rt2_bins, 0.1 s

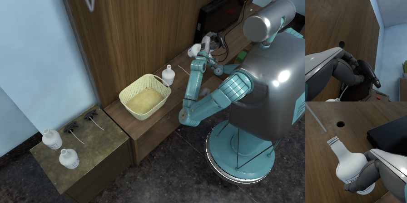R 633 -126 149, 76 65 7, 52 -67 53, 66, tips 15 4 124, 21 85 125, 4 86 126. L 465 -77 379, -9 -97 -21, -75 20 -62, 27, tips 14 -25 124, 21 -67 125, 4 -67 125. Base. Camera -46 901 1225, 42 -39 -82, -67 -74 1

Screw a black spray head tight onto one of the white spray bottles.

0 126 128 130 128 128 128 119 128 128 128 128 128 128 128 128 128 130 126 125 130 130 130 222 128 128 128 128 128 128 128 128 128 128 128 128
